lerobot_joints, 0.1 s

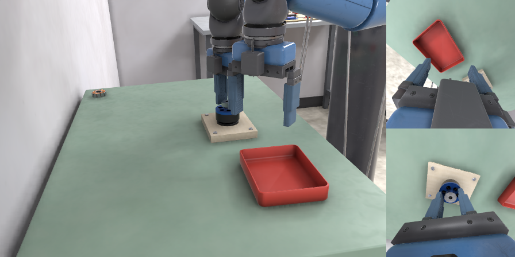R joints -10 -7 113 0 -106 29, 386 -162 72, 0 0 -100, 32 95 0, 37. L joints -24 24 83 0 -108 24, 534 11 129, 0 0 -100, 0 -100 0, 94. Torso joints 801. Base. Camera 1083 309 376, -70 -59 -40, -62 78 -6
{"right_j1.pos": -10.0, "right_j2.pos": -6.5, "right_j3.pos": 113.1, "right_j4.pos": -0.1, "right_j5.pos": -106.5, "right_j6.pos": 28.7, "right_grip.pos": 39, "left_j1.pos": -24.3, "left_j2.pos": 24.5, "left_j3.pos": 83.4, "left_j4.pos": 0.0, "left_j5.pos": -107.9, "left_j6.pos": 24.3, "left_grip.pos": 100, "t1.pos": 800.9, "forward.pos": 0.0, "left.pos": 0.0, "turn_left.pos": 0.0}

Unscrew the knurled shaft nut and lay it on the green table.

{"right_j1.pos": -10.1, "right_j2.pos": -6.5, "right_j3.pos": 113.2, "right_j4.pos": -0.2, "right_j5.pos": -106.6, "right_j6.pos": 56.4, "right_grip.pos": 39, "left_j1.pos": -24.3, "left_j2.pos": 24.5, "left_j3.pos": 83.4, "left_j4.pos": 0.0, "left_j5.pos": -107.9, "left_j6.pos": 24.3, "left_grip.pos": 100, "t1.pos": 800.9, "forward.pos": 0.1, "left.pos": -0.1, "turn_left.pos": 0.0}
